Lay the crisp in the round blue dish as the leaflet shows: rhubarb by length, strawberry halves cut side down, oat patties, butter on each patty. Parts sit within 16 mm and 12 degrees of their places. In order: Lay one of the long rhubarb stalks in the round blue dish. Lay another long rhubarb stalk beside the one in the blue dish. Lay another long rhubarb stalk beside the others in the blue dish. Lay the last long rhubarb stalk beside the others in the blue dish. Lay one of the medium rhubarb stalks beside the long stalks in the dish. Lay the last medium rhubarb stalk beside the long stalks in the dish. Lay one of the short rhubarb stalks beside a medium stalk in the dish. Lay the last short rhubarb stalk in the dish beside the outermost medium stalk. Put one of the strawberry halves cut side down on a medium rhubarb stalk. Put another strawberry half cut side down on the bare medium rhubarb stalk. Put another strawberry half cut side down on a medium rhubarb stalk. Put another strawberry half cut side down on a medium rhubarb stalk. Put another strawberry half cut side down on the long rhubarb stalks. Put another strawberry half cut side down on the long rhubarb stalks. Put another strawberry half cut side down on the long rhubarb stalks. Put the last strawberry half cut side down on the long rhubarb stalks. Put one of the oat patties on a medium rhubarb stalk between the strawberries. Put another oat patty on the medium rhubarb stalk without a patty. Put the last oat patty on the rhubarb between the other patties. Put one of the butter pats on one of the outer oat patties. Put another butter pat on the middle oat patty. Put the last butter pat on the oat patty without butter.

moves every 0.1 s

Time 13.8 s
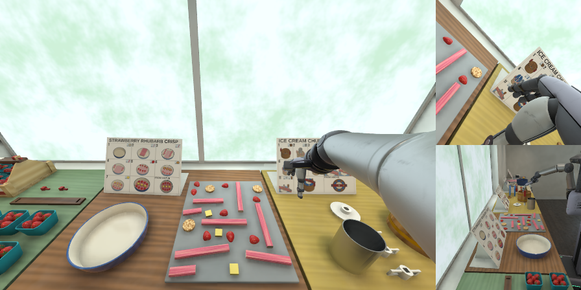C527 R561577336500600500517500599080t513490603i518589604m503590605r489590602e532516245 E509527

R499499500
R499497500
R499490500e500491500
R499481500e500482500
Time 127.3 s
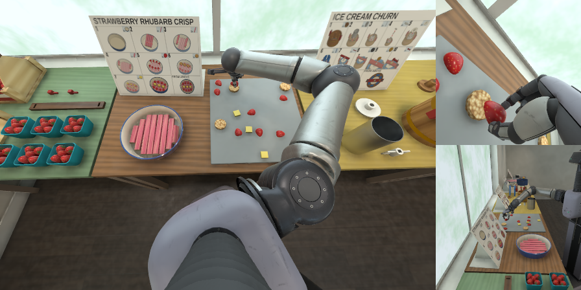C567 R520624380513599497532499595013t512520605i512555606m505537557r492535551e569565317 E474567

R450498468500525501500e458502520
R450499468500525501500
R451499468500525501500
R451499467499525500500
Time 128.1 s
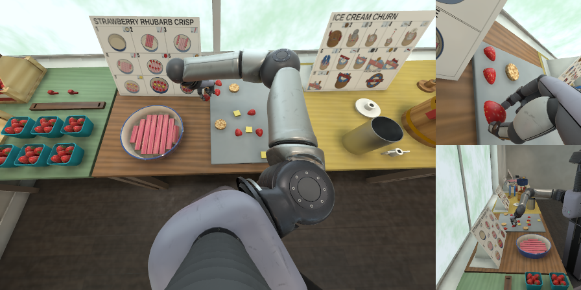C567 R488624359508599490577500564013t512520605i512555606m505537557r492535551e536562326 E474567

R451498468499525500500e436480492
R451498468499525499500e435484487
R451498467498525499500e436487482
R451498467498525499500e437492478
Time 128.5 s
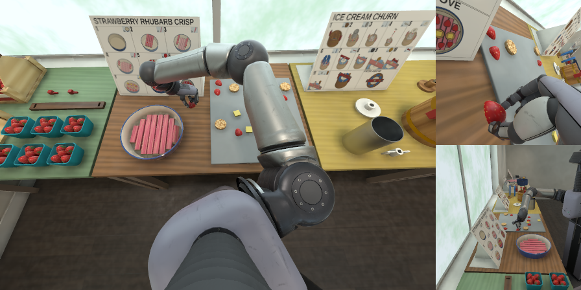C567 R472624349505599487592500539013t512520605i512555606m505537557r492535551e515556323 E474567

R451498468498524499500e439495473
R453499469498523499500e443502471
R456499471499521499500e449507470
R464499477499517500500
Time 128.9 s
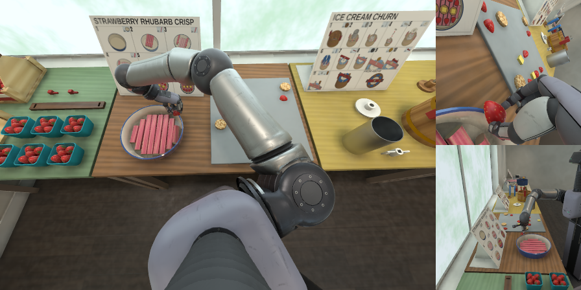C567 R456624339503599484599499514013t512520605i512555606m505537557r492535551e496556314 E474567

R474499483499512500500
R485499490499507500500
hold
hold
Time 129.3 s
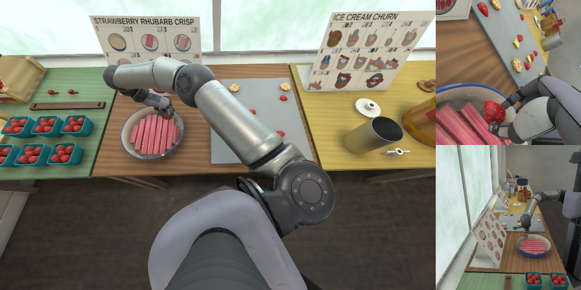C567 R450624335501598483600499503013t512520605i512555606m505537557r492535551e489560309 E474567

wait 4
R501499499
hold
R501499499
R501500499
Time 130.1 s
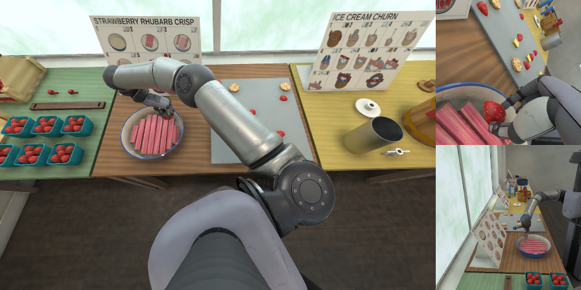C567 R450624335501598482600499503013t512520605i512555606m505537557r492535551e489560309 E474567

hold
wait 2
R501511499
R501522499501500500500
R501528499
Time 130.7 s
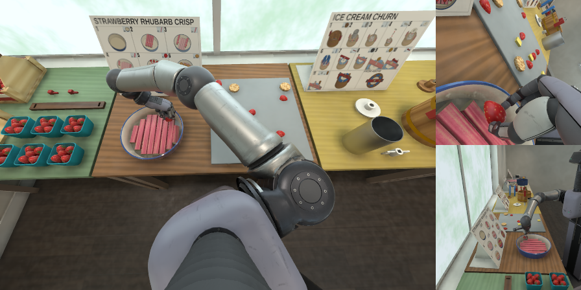C567 R450628335501599483600499503013t512520605i512555606m505537557r492535551e489561309 E474567

R501526499
R500520499
R500513499
hold
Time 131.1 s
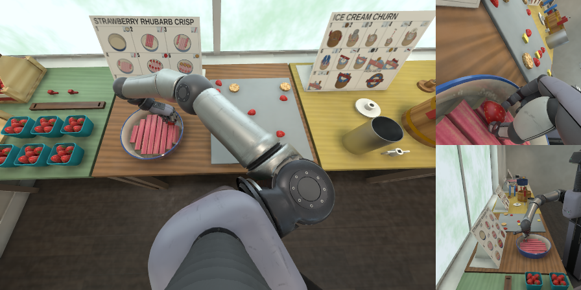C567 R450634335501599483600499503013t512520605i512555606m505537557r492535551e488566309 E474567

hold
hold
hold
R500498499t502507498i501493498m500500499
R500497499t500502500i500498500m500500499
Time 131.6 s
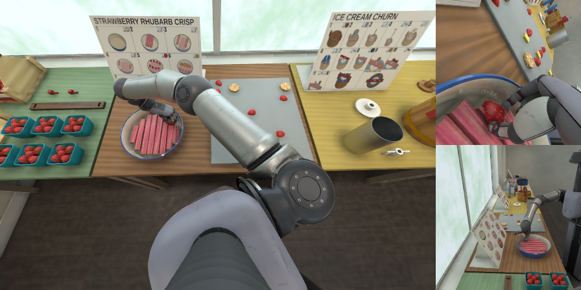C567 R450635335501599483600499503014t513519605i512555606m505537557r492535551e488566309 E474567

R500494499t500499500i500501500m500500501
R501490499t500498500i500502500m500500501
R501484499t500497500i500503500
R502479501500499500500t500494500i500508500m500500501r500500501
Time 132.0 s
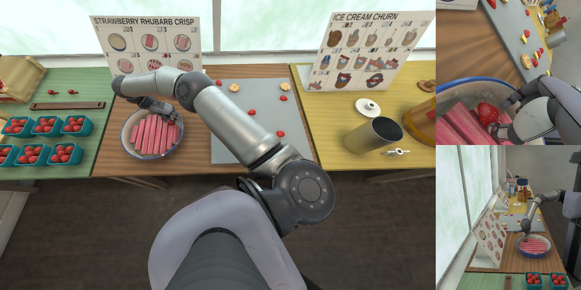C567 R450631335501599483600499503018t512517605i512558606m506537558r492535551e488564309 E474567

R513477508501495500500t500496500i500508500m500500502r500499503
R527478517501491501500i500505499m500499503r500499504e523463511
R544483526502488502500t500500499m500500503e534454514
R555488531502486503500t500501500m500500503r500500502e541456516
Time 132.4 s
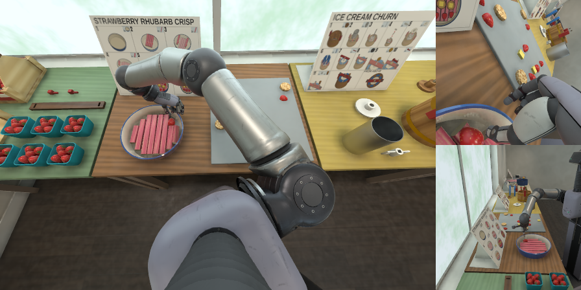C567 R459625341501599485599501513023t512514604i512564605m506536561r492534554e494554312 E474567

R561492532502485503500e549461516
R563495532502484503500e552468515
R564497531502483502500e554473512
R565498529502483502500e554477509
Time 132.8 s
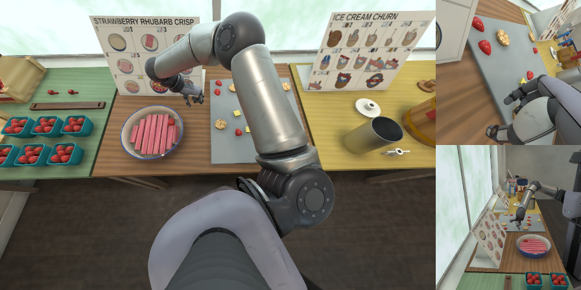C567 R480624352501599488595503530023t512515605i512564605m505536562r492534555e511542317 E474567

R566499527502483502500e555479505
R567499525502483502500e557482502
R567499524502483502500e558485499
R568498522502483502500e559487496
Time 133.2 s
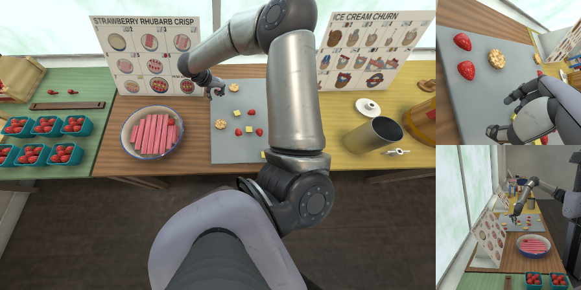C567 R502624361500599490587505548023t512515605i512564605m505536562r492534555e529536318 E474567

R568499520503483501500e559489492
R569499517503483501500e560492489
R569499515503483501500e561496485
R569499513502483501500e562499481
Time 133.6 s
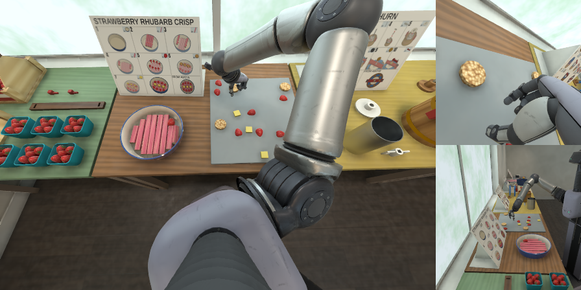C567 R525623367500600493576504564023t512515605i512564605m506536562r492534555e549533315 E474567

R570499511502484501500e562502477
R570500509503484501500e561506473
R570501507503483501500
R570502505503483501500
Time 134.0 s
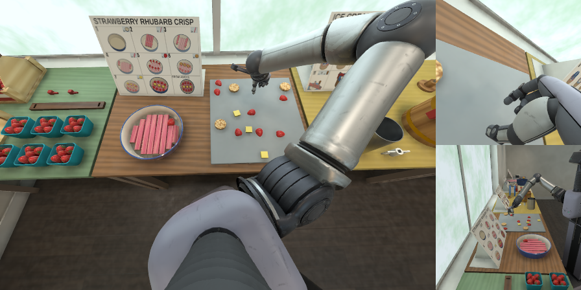C567 R548623371500600496563503578023t512515605i512564605m506536562r492534555e569534307 E474567

R569504503502483501500e543505467
R569506502502483500500e524494473
R566509500502484500500e506486483
R561512499503485500500e494484493
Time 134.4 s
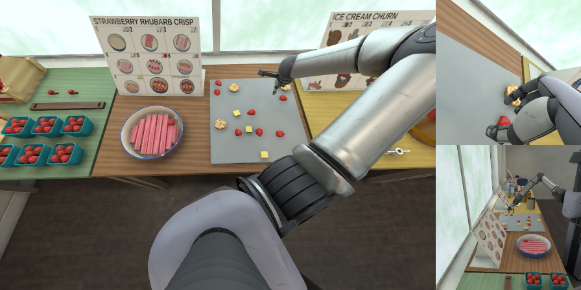C567 R570626372499600498547502588023t512515605i512564605m506536562r492534555e579534298 E474567

R547513498502489500500e492491501
R531514498502492500500e494499505
R516510499501495500500e497502505
hold
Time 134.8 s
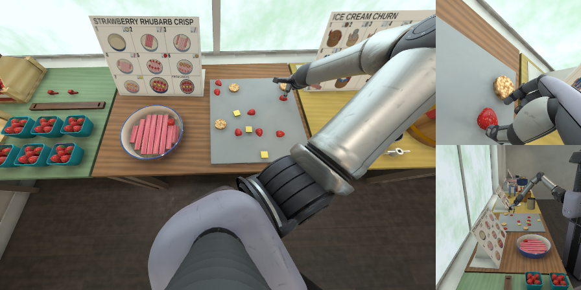C567 R580630371499600500538501592023t512515605i512564605m506536562r492534555e576532298 E474567

hold
hold
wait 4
R498499500
hold
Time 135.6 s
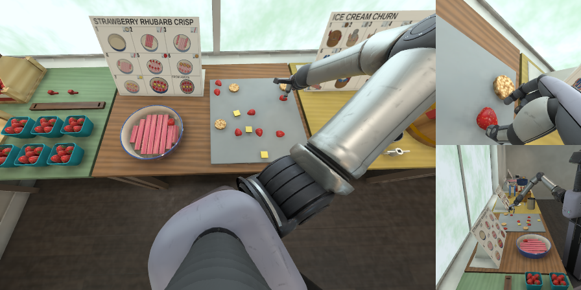C567 R580631371499600500538500592023t512515605i512564605m505536562r492534555e576532299 E474567

hold
R499499499
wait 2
R499510500500500499500t500496500i500504500e503509504
R499519500t500495500e506516507
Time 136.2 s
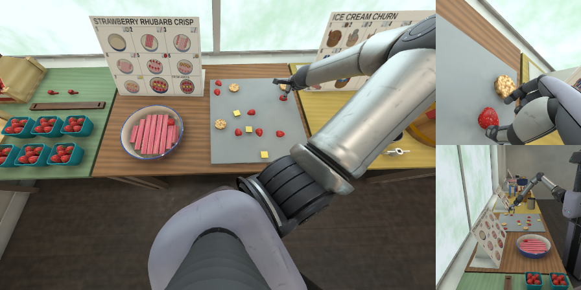C567 R580631372499600500538500592024t512514605i512565605m505536562r492534555e577532299 E474567

R499523500e507519507
R499519500
R499511500i500501500
hold
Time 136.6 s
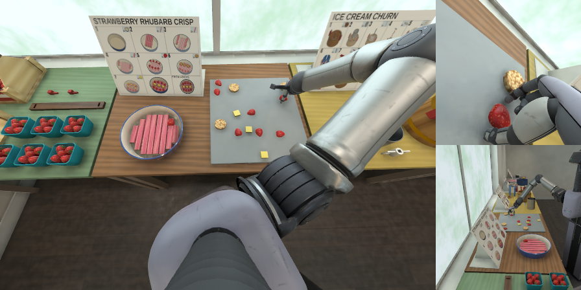C567 R580638372500600500538500592029t512510605i512568605m505536562r492534555e579538301 E474567

hold
hold
Rt500504499i500496500
Rt501505500i500495500
hold
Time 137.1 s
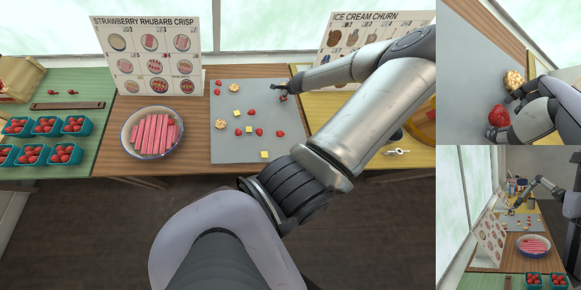C567 R580638372500600500538500592025t512513604i512566605m506536562r492534555e579538301 E474567

Rt500504500i500495500
Rt500504500i500495500
Rt500505500i500495500
Ri500495500
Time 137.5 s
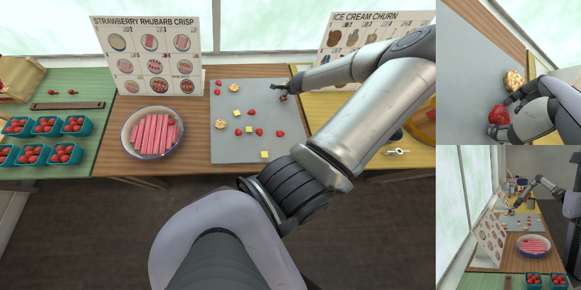C567 R580638372500600500538500592020t512516605i512562605m506536562r492534555e579538301 E474567

Rt500505500i500495500
Rt500505500i500495500
Rt500505500i500494500
Rt500506500i501494500
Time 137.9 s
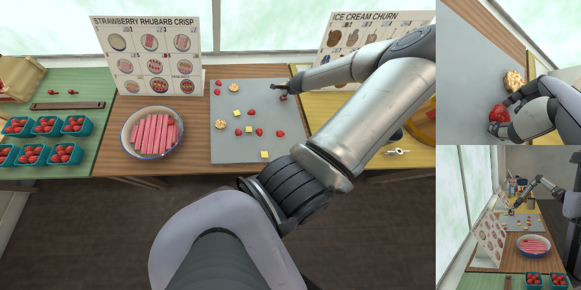C567 R580638372500600500538500592015t512519605i512559606m506536562r492534555e579538301 E474567

Rt500503499i501496499
Rt501507498i502492498m500500499r500500499
Rt501508498m500500497r500500497
Ri501492498
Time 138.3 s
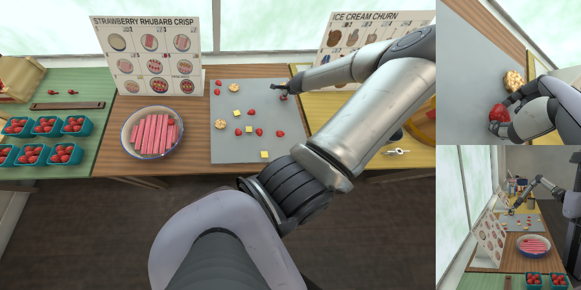C567 R580638372500600500538500592013t513521604i513557605m506536560r492534553e579538301 E474567

R499498498m500500497
R499493498m500500498r500500498
R499486499
R497479500m500501498r500501498
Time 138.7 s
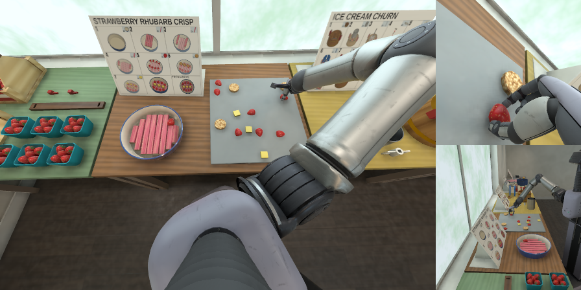C567 R580635372500600500538500592013t513521605i513557605m506536558r492534551e578536300 E474567

R486473503500499500500
R472470506500498500500
R454474509500496500500e467477508
R441480511500494500500
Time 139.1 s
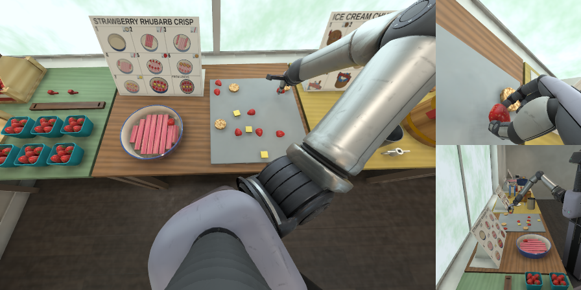C567 R571627374500600500536500593014t513521605i513557605m506537557r492535550e571528301 E474567

R432487511500493500500
R429491511500491500500
R427495509500489500500
R426497506500487500500
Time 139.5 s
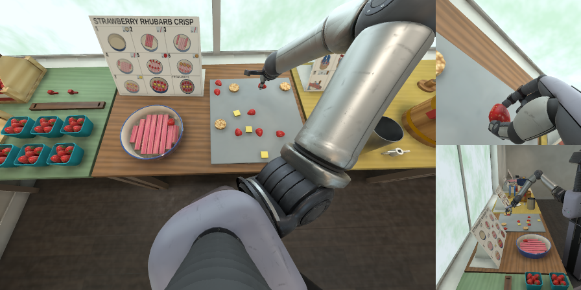C567 R548624378500600500526500597014t513521605i513557605m506537557r492535550e560526305 E474567

R426498503500486500500
R426499501500485500500
R426499499500483501500
R426499497500482501500
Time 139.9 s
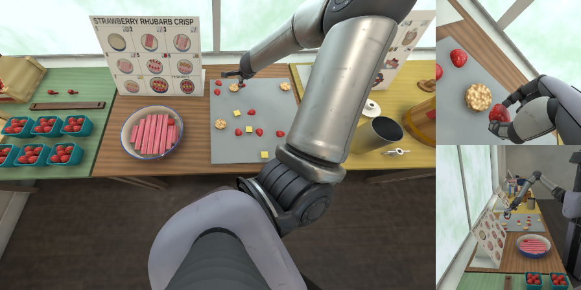C567 R524624379500600500509500600014t513521605i513557605m506537557r492535550e550526310 E474567

R426499494500480501500
R427499491500479500500
R427499488500478500500
R428499486500477500500
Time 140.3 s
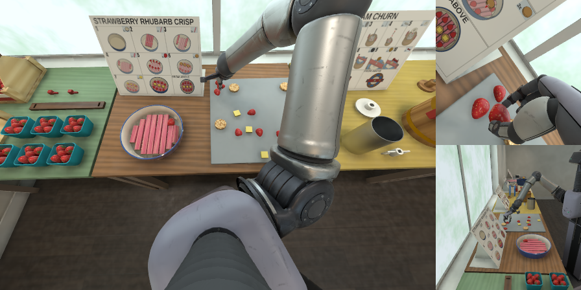C567 R500624376501600500485500599014t513521605i513557605m506537557r492535550e539526312 E474567

R429499483500476501500
R430499481500475501500
R433500478500475501500e464502498
R435499477500475500500e462501496
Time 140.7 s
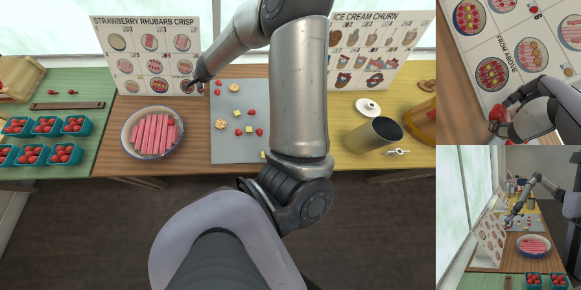C567 R478624370500600500458500591014t513521605i513557605m506537557r492535550e528527313 E474567

R438499476500475500500
R441499475500475500500e474506498
R443499474500475501500t502508499e486511504
R446499473500475501500e497517510
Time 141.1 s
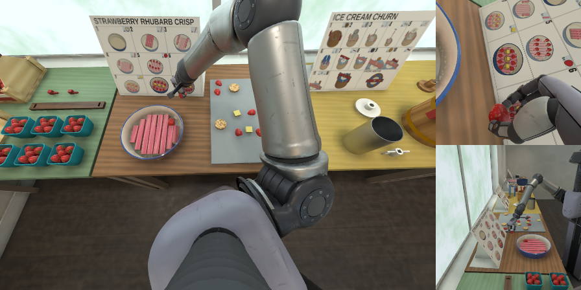C567 R459624363500600500435501576013t513521605i513557605m506537557r492535550e518529312 E474567

R448499472500475501500e502522514
R450499472500474501500e504526516
R452498471501474501500e503529516
R454498471501474501500
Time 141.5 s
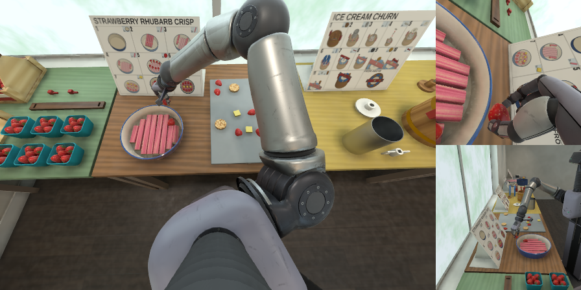C567 R442624353500600500416500554013t514521605i513557605m506537557r492535550e518536317 E474567

R456498470500475500500
R458499470500475500500
R459499469500475500500
R460499469500474501500
